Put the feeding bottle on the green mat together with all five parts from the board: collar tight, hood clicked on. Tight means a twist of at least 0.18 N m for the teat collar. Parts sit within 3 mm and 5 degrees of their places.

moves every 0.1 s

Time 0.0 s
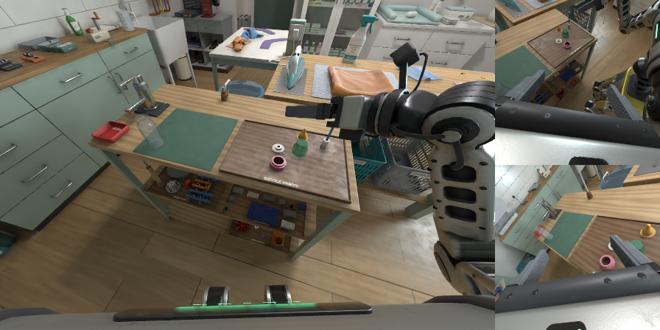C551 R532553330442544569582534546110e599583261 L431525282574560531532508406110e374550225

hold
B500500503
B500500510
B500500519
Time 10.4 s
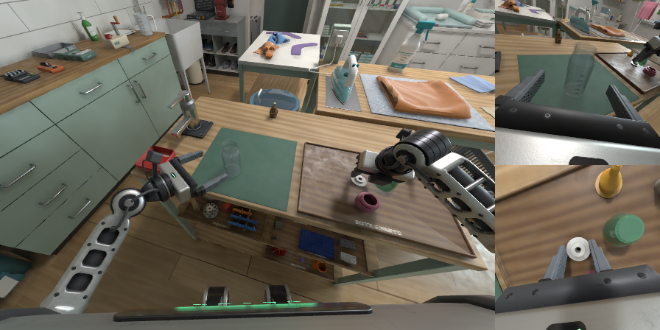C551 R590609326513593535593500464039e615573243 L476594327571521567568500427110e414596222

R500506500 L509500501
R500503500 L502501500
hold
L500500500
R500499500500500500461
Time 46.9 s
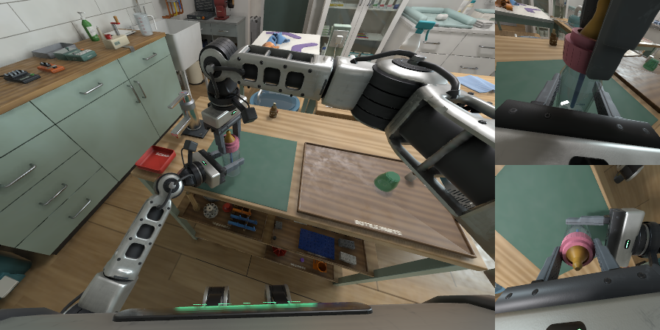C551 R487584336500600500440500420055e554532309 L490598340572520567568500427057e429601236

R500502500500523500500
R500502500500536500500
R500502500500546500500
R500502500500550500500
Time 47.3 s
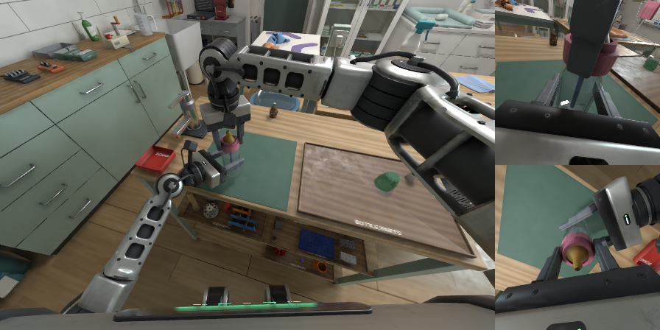C551 R487584336500600500406500466055e554532309 L490598340572520567568500427057e429601236

R500502500500552500500
R500502500500552500500
R500502500500552500500
R500502500500552500500
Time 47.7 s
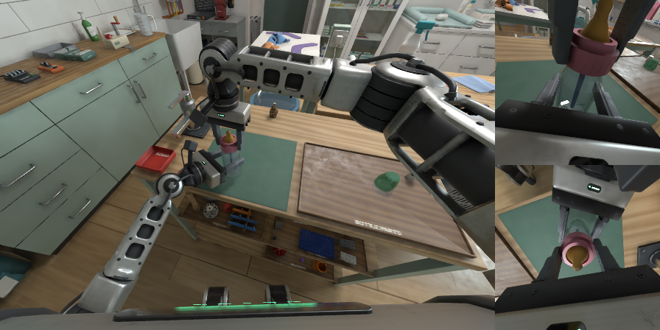C551 R487585336500600500410500543055e554533309 L491598340572520567568500427057e429601236

R500502500500552500500e501507499
R500501500500551500500
R500501500500551500500
R500501500499552500500
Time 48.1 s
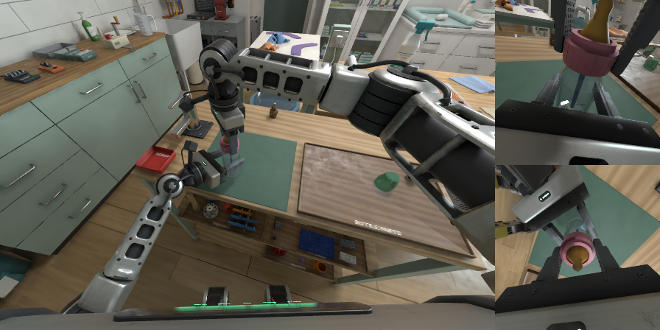C551 R487585336500600500466500594055e553535309 L491599340572520567568500427057e428601236

R501501500499551500500
R501501500500551500500
R500501500500551500500
R500501500499551500500
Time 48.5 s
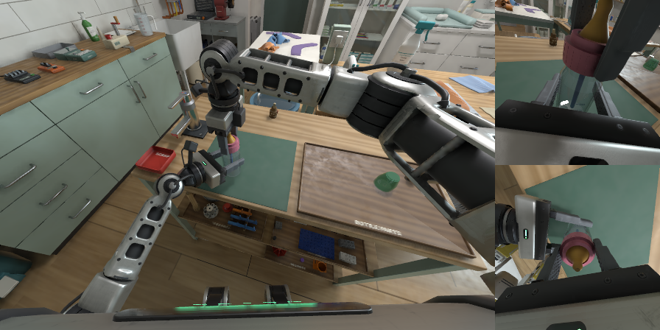C551 R487585337500600500542500591055e553536309 L491599340572521567568500427057e429601236

R500501500499551500500
R500501499500551500500
R500501499500551500500
R500501500499551500500
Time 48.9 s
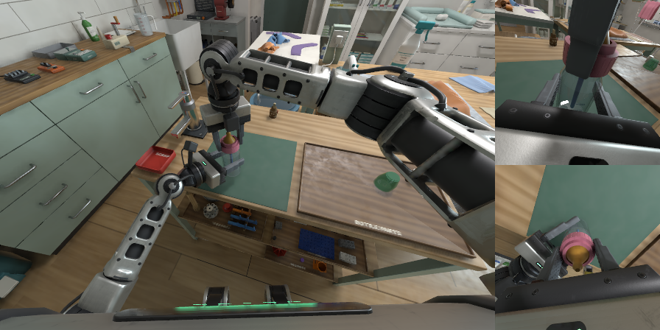C551 R487585337500600501594500534055e553537309 L491599340572520567568500427057e428601236

R500501500499551500500
R500500499500551500500e499507499
R500500499500551500500
R500500500499551500500
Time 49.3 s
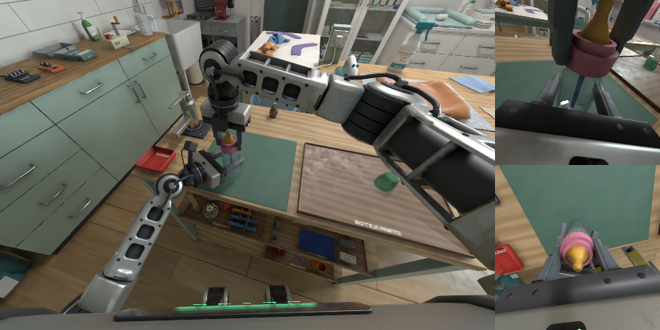C551 R487585336500600501591500458055e553539309 L490599340572520567568500427057e428601236

R500500500499551500500
R500500500500551500500
R500500499500551500500
R500500500500551500500
